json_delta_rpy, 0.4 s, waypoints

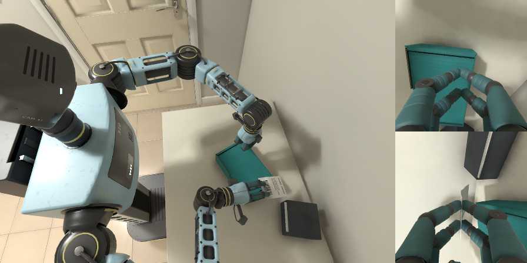R 534 -130 953, 94 8 -33, -33 -3 -94, 0, tips 18 -5 131, 19 6 130, -19 5 131, -19 -6 131. L 525 64 931, 1 0 -100, 88 47 1, 0, tips 19 5 131, 19 -7 132, -19 -6 131, -19 7 131. Base. Camera 324 -246 1659, 2 48 -88, 99 -13 -6

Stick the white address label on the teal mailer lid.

{"right": {"position": {"x": -39.5, "y": 76.2, "z": -2.5}, "rotation": {"roll": 0.4, "pitch": 1.3, "yaw": 17.9}, "thumb": {"thumb_x": 0.0, "thumb_y": 10.2, "thumb_z": -4.9}, "index": {"index_x": 0.0, "index_y": -13.7, "index_z": -6.9}, "middle": {"middle_x": 0.0, "middle_y": -16.3, "middle_z": -8.7}, "ring": {"ring_x": 0.0, "ring_y": 15.8, "ring_z": -8.7}}, "left": {"position": {"x": 2.4, "y": 3.3, "z": -0.2}, "rotation": {"roll": 0.5, "pitch": 0.6, "yaw": -5.4}, "thumb": {"thumb_x": 0.0, "thumb_y": -3.0, "thumb_z": -2.0}, "index": {"index_x": 0.0, "index_y": 5.2, "index_z": -2.2}, "middle": {"middle_x": 0.0, "middle_y": 4.8, "middle_z": -1.8}, "ring": {"ring_x": 0.0, "ring_y": -4.5, "ring_z": -1.8}}, "base": {"forward": 0.2, "left": -0.1, "turn_left": 0.0}}
